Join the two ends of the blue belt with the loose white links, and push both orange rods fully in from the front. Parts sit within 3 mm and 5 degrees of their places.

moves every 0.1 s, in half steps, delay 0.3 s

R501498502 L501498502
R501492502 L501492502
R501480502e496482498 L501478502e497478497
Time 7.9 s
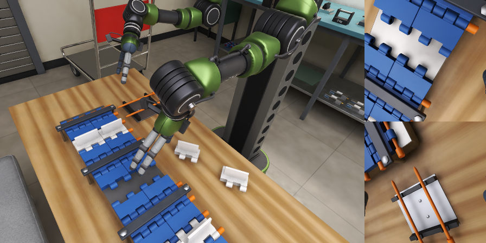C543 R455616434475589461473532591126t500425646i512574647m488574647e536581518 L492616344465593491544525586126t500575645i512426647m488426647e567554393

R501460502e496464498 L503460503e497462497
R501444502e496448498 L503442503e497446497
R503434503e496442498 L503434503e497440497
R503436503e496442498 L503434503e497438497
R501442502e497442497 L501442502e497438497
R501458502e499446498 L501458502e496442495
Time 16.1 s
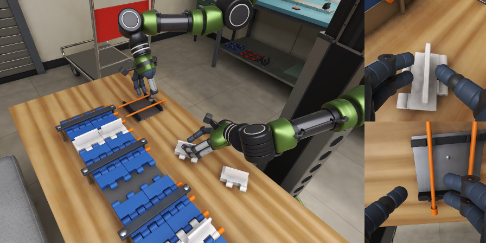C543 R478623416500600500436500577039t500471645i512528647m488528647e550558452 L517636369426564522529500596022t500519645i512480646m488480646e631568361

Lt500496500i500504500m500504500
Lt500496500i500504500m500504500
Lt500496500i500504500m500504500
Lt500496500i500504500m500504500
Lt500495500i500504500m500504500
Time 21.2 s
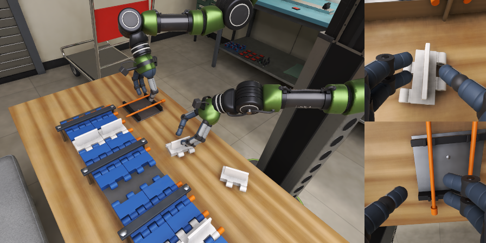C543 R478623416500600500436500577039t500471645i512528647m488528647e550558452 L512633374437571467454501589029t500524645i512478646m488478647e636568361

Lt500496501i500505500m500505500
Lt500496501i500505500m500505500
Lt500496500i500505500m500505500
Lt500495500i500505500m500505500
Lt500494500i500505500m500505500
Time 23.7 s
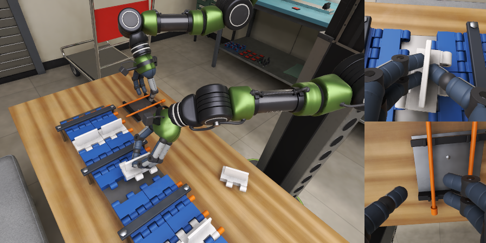C543 R478623416500600500436500577039t500471645i512528647m488528647e550558452 L481618336444571457440500580000t500510645i512492646m488493647e608564358

L494502488
hold
hold
hold
L499504502497496498500
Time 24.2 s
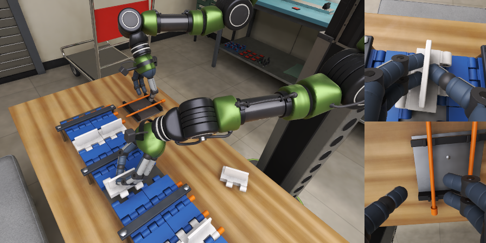C543 R478623416500600500436500577039t500471645i512528647m488528647e550559452 L474620328445571456437500578000t500510645i512492646m488493647e599561355

L494508501495492497500
L492512501494490495500
L492512501494490495500
L495514504
L499516502497496498500
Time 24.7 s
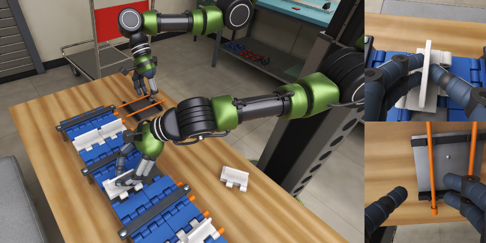C543 R478623416500600500436500577039t500471645i512528647m488528647e550559452 L474621327447571453435502576000t500510645i512492646m488493647e598560355

L502518501
L503518500
L503518500
L503516500
L503514500
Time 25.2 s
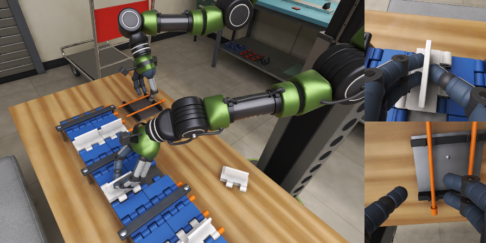C543 R478623416500600500436500577039t500471645i512528647m488528647e550559452 L472625327451571449433506574000t500510645i512492646m488493647e594559355

L503510500
L503506500
Lt500486494i500512494m500514493
hold
hold
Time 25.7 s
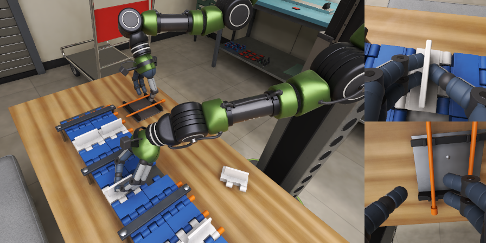C543 R478623416500600500436500577039t500471645i512528647m488528647e550559452 L472628327451570449432506574000t500510645i512492646m488492647e593558355

L503498500
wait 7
Lt500487494i500512495m500513494
L502500501t500494498i500506498m500506498
L502502501t500501500i500499500m500499500
Lt500502500i500498500m500498500
L502500501t500503500i500497500m500497500
L503492502t500504500i500497500m500497500
L509480504t500509500i500491500m500489500
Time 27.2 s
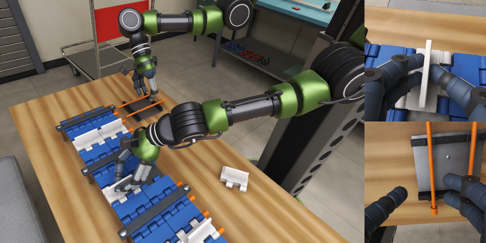C543 R478623416500600500436500577039t500471645i512528647m488528647e550558452 L472628327451570449432506574002t500511645i512492646m488492647e593558355

L525460510500508500500t500516500i500483500m500481499
L546446515500516500500t500513500m500484500
L579448520500528503500t500509500
L610456525499538504500
L633470527499548504500
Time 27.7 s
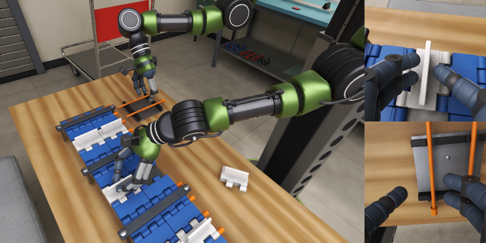C543 R478623416500600500436500577039t500471645i512528647m488528647e550559452 L473626328450571450433506574020t500520645i512483646m488483647e595559356

L643480527501552506500
L649490526501554506500
L649498526501554508500
L649504526501554508500
L647508525503552507500
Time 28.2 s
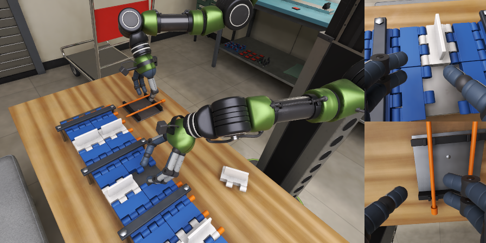C543 R478623416500600500436500577039t500471645i512528647m488528647e550559452 L493618333438570464454505588039t500529645i512473646m488472647e619567358

L646510526503552507500
L646514526504552505500
L646520523504554505500
L643524524502552504500
L628528521502548504500
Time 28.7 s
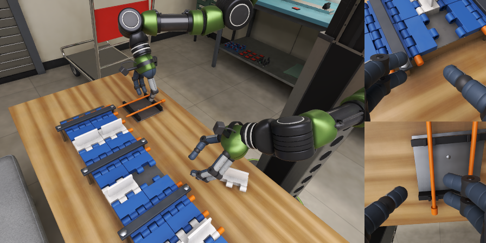C543 R478623416500600500436500577039t500471645i512528647m488528647e550558452 L522619338427567489488503599040t500529645i512472646m488472647e641568365

L610530518503542502500
L582530512503532502500
L556528508503524500500
L531522505
hold
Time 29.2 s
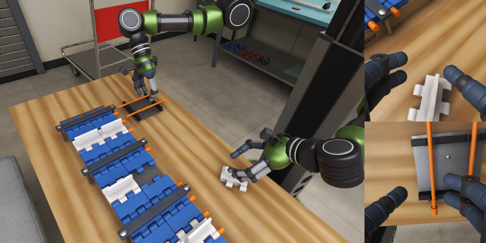C543 R478623416500600500436500577039t500471645i512528647m488528647e550558452 L548623343425565515521501598040t500529645i512472646m488472647e648566374

L506504502500502500500
hold
L503500500
hold
L500502500t500496500i500504500m500504500
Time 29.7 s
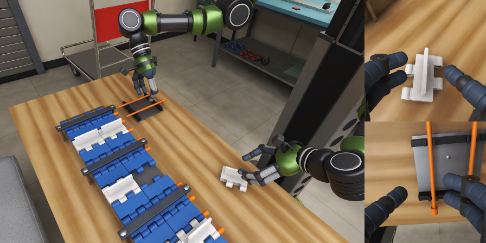C543 R478623416500600500436500577039t500471645i512528647m488528647e550558452 L555627344427564524531500595040t500529645i512472646m488472647e646566375

L496514502i500505500m500505500
L489526505t500496500m500505500
L485538507t500496500i500505500m500505500
L484544508t500496500i500505500m500505500
L485542507t500496500m500505500
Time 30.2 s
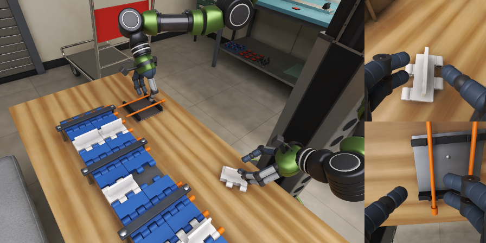C543 R478623416500600500436500577039t500471645i512528647m488528647e550558452 L555628344427564524531500595033t500526645i512476646m488475647e646566375

L489534505t500496500i500505500m500505500
L495524504t500496500i500505500m500505500
L499516502t500496500m500505500
Lt500496500i500505500m500505500
Lt500496500i500505500m500505500
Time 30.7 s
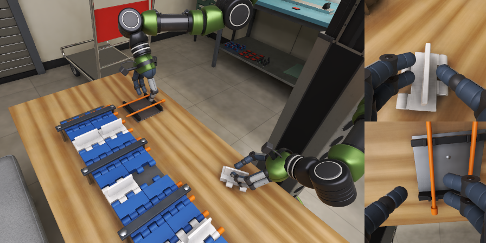C543 R478623416500600500436500577039t500471645i512528647m488528647e550558452 L552636345427564524531500595021t500520645i512482646m488482647e644567371

Lt500496500m500505500
Lt500496500i500505500m500505500
Lt500496500i500505500m500505500
Lt500496500i500505500m500505500
Lt500496500i500505500m500505500
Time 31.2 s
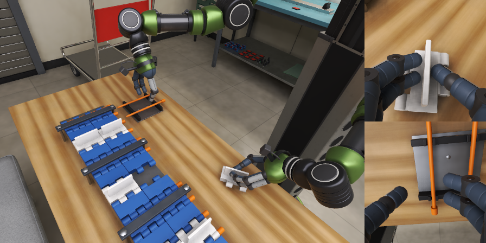C543 R478623416500600500436500577039t500471645i512528647m488528647e550558452 L551638345427564524531500595009t500515645i512488646m488489647e643567371

Lt500498499i500502499m500503499
L499496502t500492496i500506497m500507496
L489480502500496500500t500486493i500510495m500511494
L473462503500490500500t500484492i500511494m500512494
L448448504500478500500t500485493i500511495
L425442508500464500500
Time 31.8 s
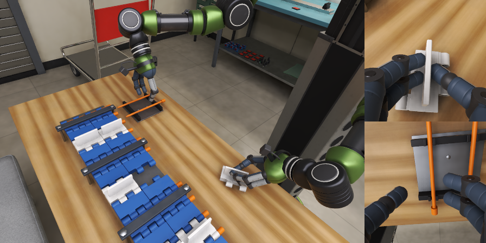C543 R478623416500600500436500577039t500471645i512528647m488528647e550558452 L551638345427564524531500595003t500513646i512492647m488492647e643567371

L410444509500456500500
L401450510502450501500
L397456507502450501500
L395460506500448503500
L392464503500448503500
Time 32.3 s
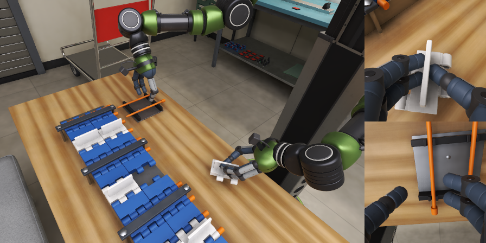C543 R478623416500600500436500577039t500471645i512528647m488528647e550558452 L542630346425565514519501598001t500511644i512493646m488493646e646567371

L390470502500448503500
L387474500500450503500
L386478497500450503500
L384484493500450503500
L389492490500450503500
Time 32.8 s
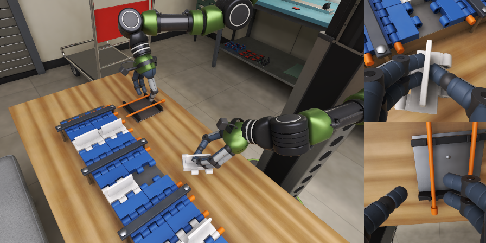C543 R478623416500600500436500577039t500471645i512528647m488528647e550558452 L519622346425565485481500598001t500511644i512493646m488493646e644567365

L400498485500454503500
L417504482500462503500
L438508483499470502500
L459508485500478500500
L478506489
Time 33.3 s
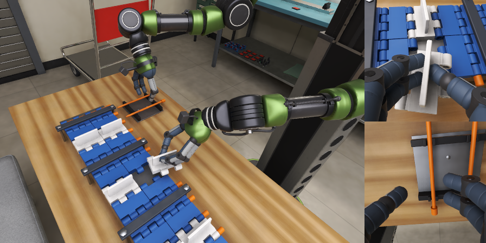C543 R478623416500600500436500577039t500471645i512528647m488528647e550558452 L497620344434565461449500586001t500511644i512493646m488493646e627568361

hold
hold
hold
hold
L502500501497498498500
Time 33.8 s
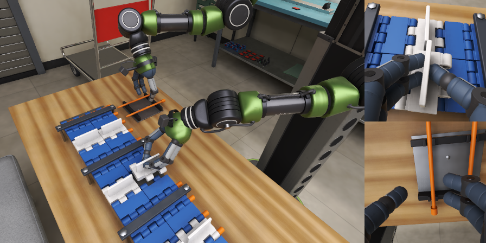C543 R478623416500600500436500577039t500471645i512528647m488528647e550558452 L488622341441564452437500578001t500511644i512493646m488493646e617566360

L501500498494494495500
L500500500492492494500
L501500498491490496500
L501506498
L503514500497496498500
L503518500
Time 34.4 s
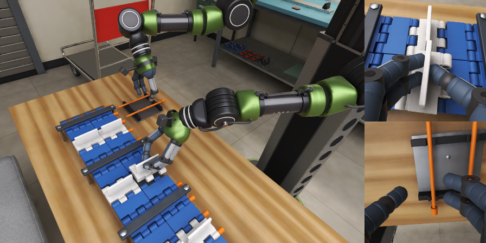C543 R478623416500600500436500577039t500471645i512528647m488528647e550558452 L488622340443564449435503576001t500511644i512493646m488493646e616566361

L503520500
L501518498
L502516501
L502512501
L502510501
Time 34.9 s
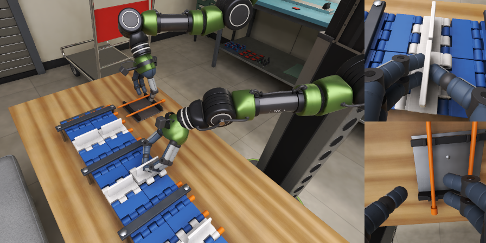C543 R478623416500600500436500577039t500471645i512528647m488528647e550558452 L488625340446564445433506574001t500511644i512493646m488493646e614566361

L503508500t500487494i500512494m500512494
hold
hold
hold
R498522506t500504500i500496500m500496500 Lt500490496i500509496m500509496
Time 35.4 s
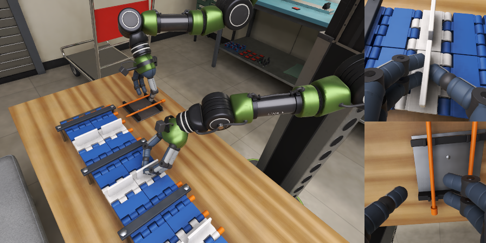C543 R478623416500600500436500577039t500471645i512528647m488528647e550558452 L488628340446564445433506574001t500511644i512493646m488493646e613566361

R495546511t500505500i500495500m500495500 Lt500496499i500503499m500503499
R492564514i500495500m500495500 L502500501t500501500i500499500m500499500
R493568513t500505500i500495500m500495500 L502498501t500502500i500498500m500498500
R496560509499500502500t500505500i500495500m500495500 L506490502t500503500i500497500m500497500
R499550504i500495500m500495500 L509478504t500504500i500496500m500496500
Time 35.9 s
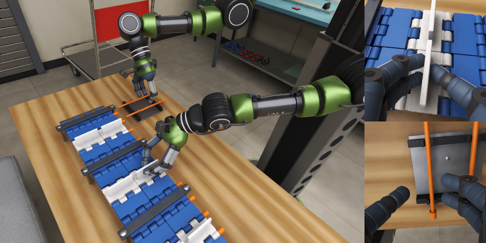C543 R478627417501600500436500577033t500475645i512524647m488524647e549558452 L488628340446564445433506574002t500511645i512492646m488493647e613566361

R500534503t500505500i500495500m500495500 L521458505500504500500t500513500i500486500m500485500
R502522501t500504500i500495500m500495500 L537442500502508501500t500515500i500483500m500482500
Rt500504500i500495500m500495500 L567440479502516501500
R503506500t500505500i500495500m500495500 L595446457503522502500i500491500
Ri500495500m500495500 L614462437503528502500
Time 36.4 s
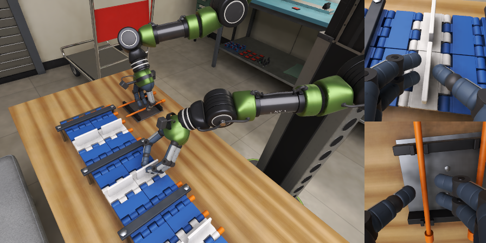C543 R476638418500600500436500577020t500481645i512518647m488518647e546556452 L489624341445564446434506575018t500520645i512484646m488484647e615566361

Rt500505500i500495500m500495500 L621474427504530505500t500501501
Rt500505500i500495500m500495500 L623486421504532505500
Rt500505500i500495500m500495500 L619492420504530505500
Rt500499500i500494500m500495500 L607496427504528505500
R502498501t500503499i500497499m500497499 L592500438504524505500
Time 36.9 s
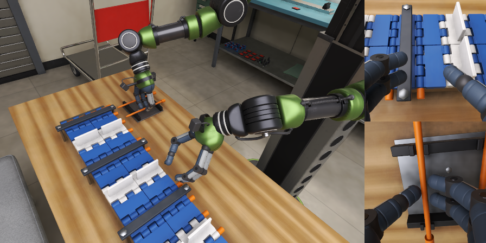C543 R476639418500600500436500577007t500487645i512511647m488511647e545556452 L509616331437565457446504584040t500529645i512472646m488472647e634568362

Rt500508496i500494497m500494497 L571502452502518504500
Rt500514493i500492495m500492495 L553502464502512501500
L532502479
Rt500513494i500491496m500491496
Rt500512495i500490496
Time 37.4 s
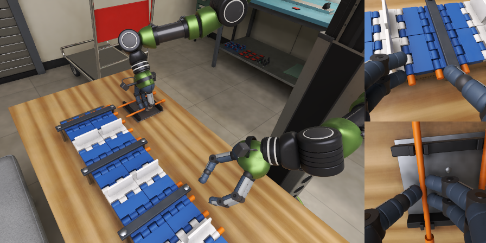C543 R476639418500600500436500577003t500489645i512508647m488508647e545556452 L527616318429564471462500592040t500529646i512472646m488472647e643567368

Rm500490496
hold
hold
R502486501t500516492i500487494m500487494
R505474496t500517492i500486494m500486494
